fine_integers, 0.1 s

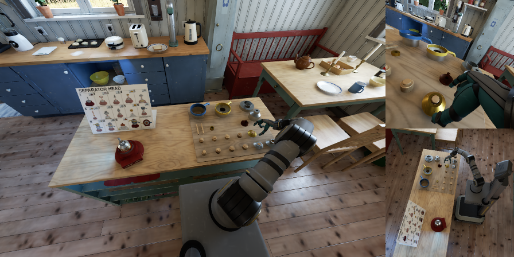R 456 -344 63, 1 43 -90, 100 1 2, 44, tips 13 0 104, 13 78 105, 5 36 62. Base. Head -8 52. Camera 14 146 725, 61 -9 -79, -15 -99 0
45557,-34431,6334,-19726,-19935,-4566,4442,1321,35,10410,1275,7829,10519,519,3645,6205,0,0,0,-1477,9082

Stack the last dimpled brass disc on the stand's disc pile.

45636,-33770,5798,-19732,-19942,-4570,4492,1328,-19,10407,1281,7864,10516,521,3652,6132,6,-3,-1,-1479,9080
